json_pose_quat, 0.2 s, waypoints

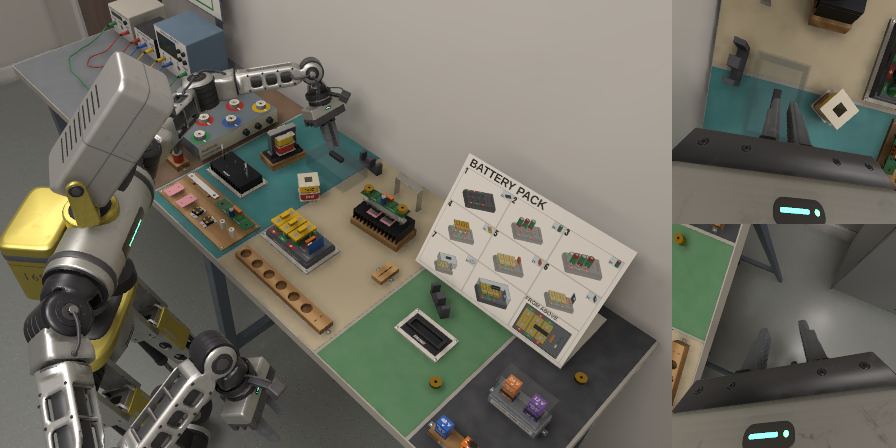R 429 -301 153, 42 -5 -90, -12 -99 0, 40. L 454 546 110, 30 -26 -92, -64 -77 1, 11. Base. Camera 575 -813 1186, -6 70 -71, 100 9 1
{"right": {"position": [0.429, -0.301, 0.153], "rotation": [0.013, 0.974, -0.060, 0.218], "gripper": 0.040}, "left": {"position": [0.454, 0.546, 0.110], "rotation": [0.071, 0.921, -0.335, 0.188], "gripper": 0.011}, "base": [0.000, 0.000, 0.000]}

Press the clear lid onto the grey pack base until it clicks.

{"left": {"position": [0.454, 0.561, 0.100], "rotation": [0.073, 0.915, -0.349, 0.189]}}
